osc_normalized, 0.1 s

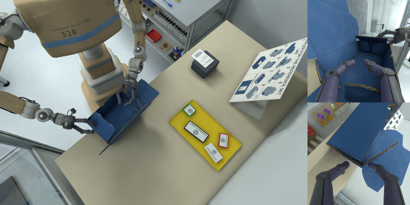R 499 -186 873, 63 70 -33, -9 49 87, 47, tips 0 -32 146, 0 32 147. L 448 18 874, 71 -69 -15, -70 -72 4, 18, tips 0 18 146, 0 -17 147. Base. Camera 873 -12 1860, -33 17 -93, 48 88 -1

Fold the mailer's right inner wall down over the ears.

[-0.005, 0.004, -0.004, -0.031, -0.014, 0.039, 0.49, 0.000, 0.000, 0.000, 0.000, 0.000, 0.000, 0.002, 0.003, -0.001, 0.000, 0.000, 0.000, 0.87, 0.000, -0.013, 0.000, 0.000, 0.011, 0.000, 0.000, 0.000, 0.000]
